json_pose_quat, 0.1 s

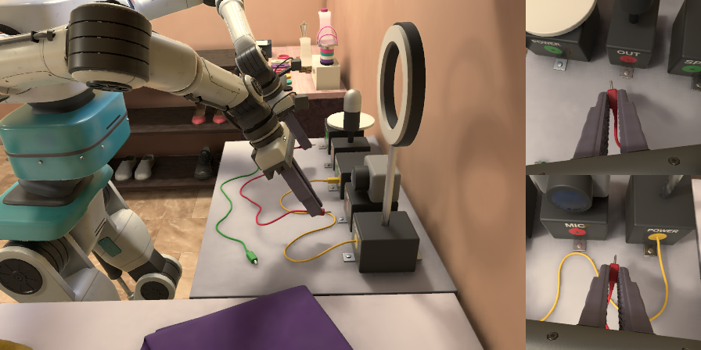R 567 -145 73, 50 -4 -87, -8 -100 0, 12. L 557 172 69, 47 17 -87, 33 -94 0, 12. Base. Camera 527 -859 529, -7 88 -47, 100 5 -5
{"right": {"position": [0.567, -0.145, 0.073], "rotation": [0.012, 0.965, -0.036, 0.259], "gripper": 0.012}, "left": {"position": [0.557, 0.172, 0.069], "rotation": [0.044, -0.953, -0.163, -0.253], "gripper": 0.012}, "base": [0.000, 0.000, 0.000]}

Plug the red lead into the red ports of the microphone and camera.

{"right": {"position": [0.573, -0.106, 0.066], "rotation": [-0.002, 0.966, -0.008, 0.259], "gripper": 0.000}, "left": {"position": [0.564, 0.166, 0.063], "rotation": [0.018, -0.963, -0.076, -0.259], "gripper": 0.000}}
